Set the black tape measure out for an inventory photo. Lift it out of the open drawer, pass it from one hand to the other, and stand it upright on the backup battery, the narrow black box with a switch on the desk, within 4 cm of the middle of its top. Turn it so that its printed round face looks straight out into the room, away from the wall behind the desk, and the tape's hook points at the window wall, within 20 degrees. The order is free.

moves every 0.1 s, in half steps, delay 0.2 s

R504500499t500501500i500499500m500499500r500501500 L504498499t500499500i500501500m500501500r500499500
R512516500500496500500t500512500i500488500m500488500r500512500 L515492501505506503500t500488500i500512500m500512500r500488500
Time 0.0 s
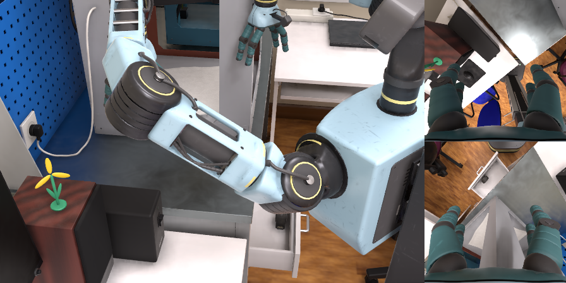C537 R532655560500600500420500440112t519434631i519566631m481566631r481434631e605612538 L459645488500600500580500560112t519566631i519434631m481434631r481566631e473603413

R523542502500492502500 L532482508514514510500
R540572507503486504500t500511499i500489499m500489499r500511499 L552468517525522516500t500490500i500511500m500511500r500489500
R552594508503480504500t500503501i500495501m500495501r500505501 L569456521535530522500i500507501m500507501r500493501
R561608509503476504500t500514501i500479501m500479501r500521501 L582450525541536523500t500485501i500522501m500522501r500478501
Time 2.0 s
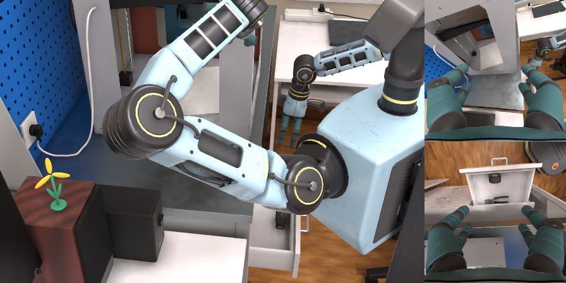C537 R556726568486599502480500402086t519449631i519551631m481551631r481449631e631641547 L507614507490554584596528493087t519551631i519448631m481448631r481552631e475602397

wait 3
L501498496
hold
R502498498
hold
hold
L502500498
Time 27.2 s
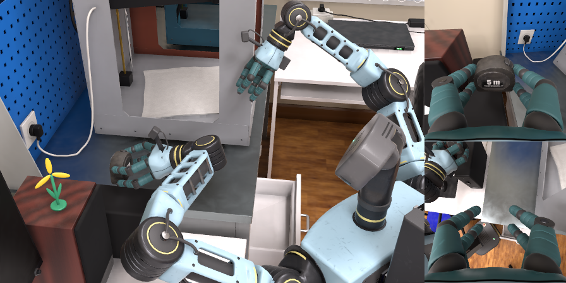C537 R521669536447582479500525597046t519469631i519531631m481531631r481469631e610669531 L445696488407533519520502598055t519534630i519463631m481458631r481540631e472675404

L483542485
hold
hold
L504500499
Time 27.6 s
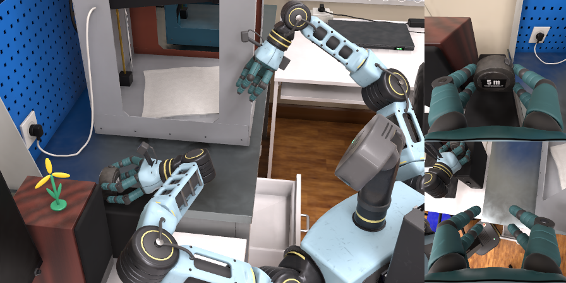C537 R521669535447582479500525597046t519469631i519531631m481531631r481469631e610669531 L439704484407533515516500599055t519534630i519463631m481458631r481540631e470679402

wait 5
L504496499
hold
hold
L504498499
L504502499
L504506499
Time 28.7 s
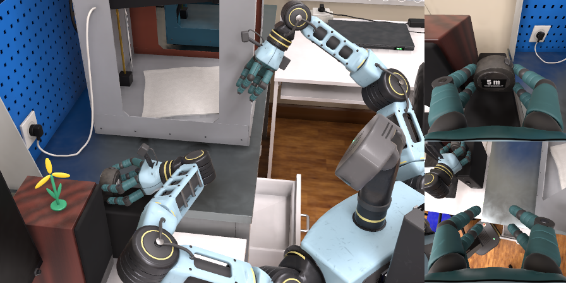C537 R521669535447582479500525597046t519469631i519531631m481531631r481469631e610669531 L439704484407533515516500599055t519534630i519463631m481458631r481540631e470679403

L502508500
L502506500
L502506500
L504504499
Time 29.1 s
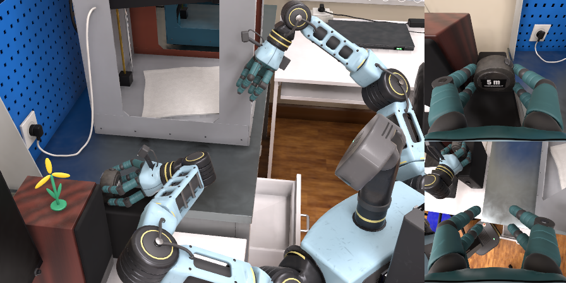C537 R521669535447582479500525597046t519469631i519531631m481531631r481469631e610669531 L439706484407533515516500599055t519534630i519463631m481458631r481540631e470679403

L504504497
L504506497
L502508498
L502498500
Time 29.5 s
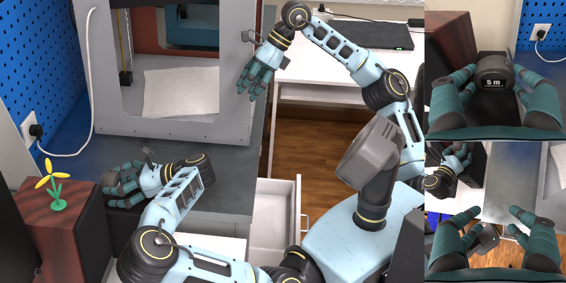C537 R521669535447582479500525597046t519469631i519531631m481531631r481469631e610669531 L439707484407532515516500599055t519534630i519463631m481458631r481540631e470680403

Lt499473493i501542485m501543488r501459488
Li501542485m501543488r501459488
Li501542485m501543488r501459488
Li501542485m501543488r501459488
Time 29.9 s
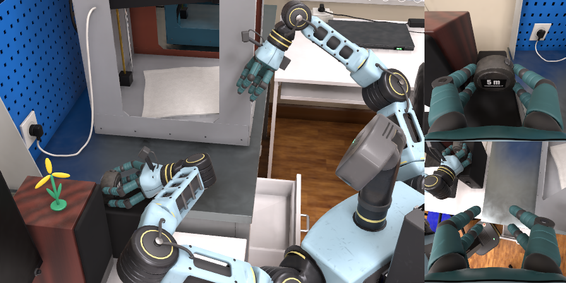C537 R521669535447582479500525597046t519469631i519531631m481531631r481469631e610669531 L439707484407532515516501599055t519534630i519463631m481458631r481540631e470680403

Li501542485m501543488r501459488
Lt500485497i501525495m501525496r501476496
Lt500499500i500502500m500502500r500498500
Lt500502500i500498500m500498500r500502500
Lt500504500i500496500m500496500r500504500
Lt500511500i500492500m500492500r500508500
Lt500514500i500489500m500489500r500511500
Lt500509500i500492500m500494500r500506500
Li500496500m500501500r500501500
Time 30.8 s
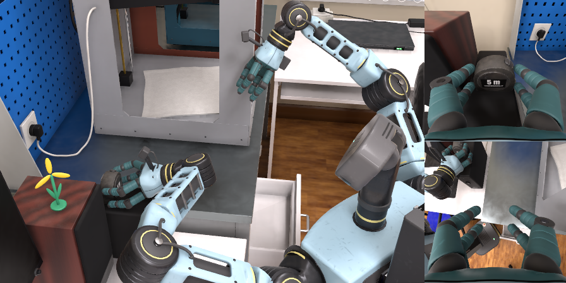C537 R521669535447582479500525597046t519469631i519531631m481531631r481469631e610669531 L439707484407532515516500599066t519540631i519458631m481454631r481544631e470680403

L509494496
L526486495
L547474491
L569462489
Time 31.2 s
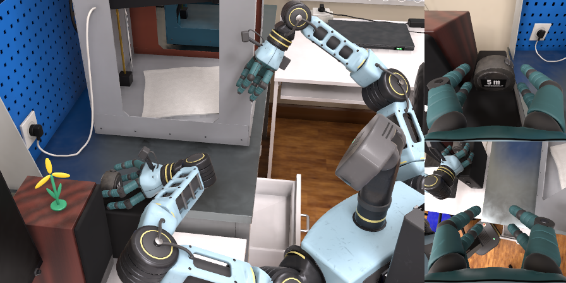C537 R521669535447582479500525597046t519469631i519531631m481531631r481469631e610669531 L440707484407533515516500599082t519549631i519451631m481449631r481550631e470680403

L585450488
L597442486
L599438485e534446520
L595438484e546436516
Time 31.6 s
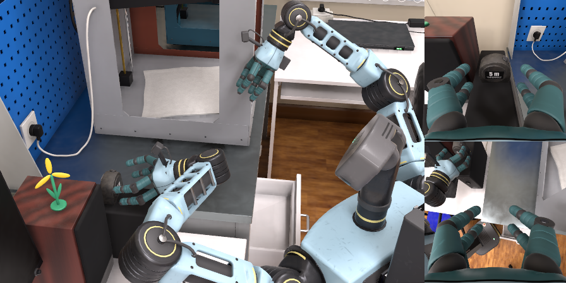C537 R521669535447582479500525597046t519469631i519531631m481531631r481469631e610669531 L447702483407532515516500599083t519549631i519451631m481451631r481549631e471676404

L583442486e545442514
L567452489e537456511
L547466491
L528480495
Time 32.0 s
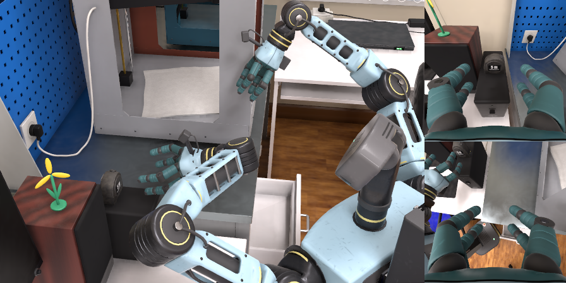C537 R521669535447582479500525597046t519469631i519531631m481531631r481469631e610669531 L463692480407532515516500599083t519549631i519451631m481451631r481549631e478667406

hold
hold
hold
hold
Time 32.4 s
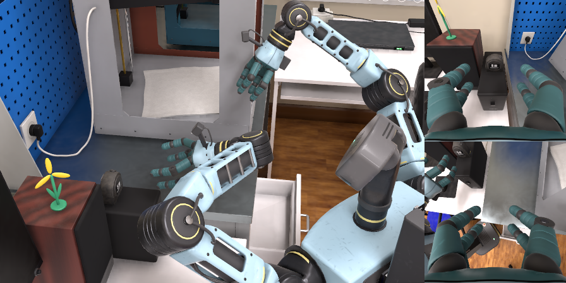C537 R521669536447582479500525597046t519469631i519531631m481531631r481469631e610669531 L471687479407532515516500599083t519549631i519451631m481451631r481549631e481664407

hold
hold
hold
hold
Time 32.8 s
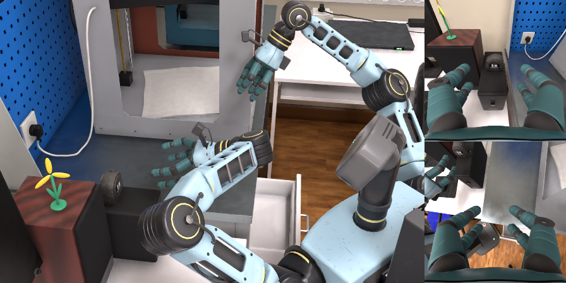C537 R521669535447582479500525597046t519469631i519531631m481531631r481469631e610669531 L471687479407533515516500599083t519549631i519451631m481451631r481549631e481664407

hold
hold
hold
hold
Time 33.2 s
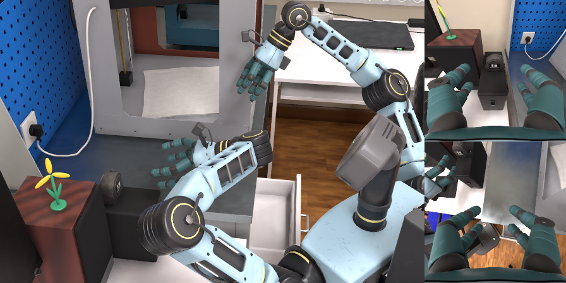C537 R521669535447582479500525597046t519469631i519531631m481531631r481469631e610669531 L471687479407533515516500599083t519549631i519451631m481451631r481549631e481664407

done
